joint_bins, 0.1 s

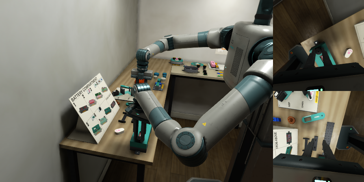R joints 72 43 -85 109 -105 87 163, 563 -219 992, 0 0 -100, -99 14 0, 37. L joints 48 29 -63 105 -124 102 127, 545 137 924, -1 0 -100, 89 -45 -1, 27. Torso joints 866. Camera 519 934 1556, 6 -90 -42, -100 -8 4

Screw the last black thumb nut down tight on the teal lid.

128 128 128 128 128 128 128 73 133 129 121 128 131 123 91 1 128
